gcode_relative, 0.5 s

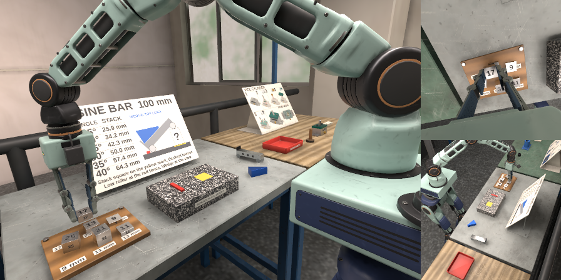R 508 390 73, 1 1 -100, -2 -100 -1, 31. Base. Camera -70 495 375, 71 -65 -28, -69 -73 -5

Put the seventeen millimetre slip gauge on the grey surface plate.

G91 G1 X-17.2 Y-112.9 Z12.7 A0.2 B0.1 C0.5 S0.0
